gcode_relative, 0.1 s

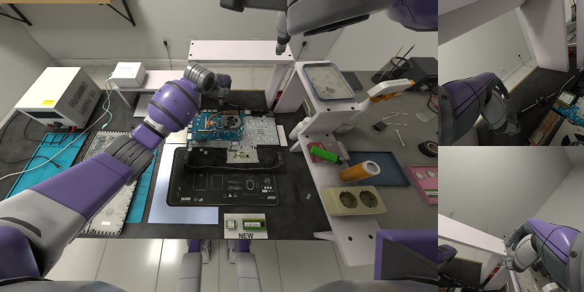R 492 -131 337, 39 -14 -91, 85 -32 42, 26, tips 15 27 124, 23 67 125, 6 67 125, -10 41 66. L 636 -31 40, 8 -18 -98, -92 37 -14, 18, tips 17 -24 106, 17 -70 107, 6 -44 74, -10 -40 66. Base. Head 0 63. Camera 164 0 502, 45 0 -89, 0 -100 0

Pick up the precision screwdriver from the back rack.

T1 G91 G1 X0.0 Y0.0 Z0.0 A0.0 B0.0 C0.0 S25.9
T2 G91 G1 X0.0 Y0.1 Z-4.2 A0.0 B0.0 C0.0 S18.3
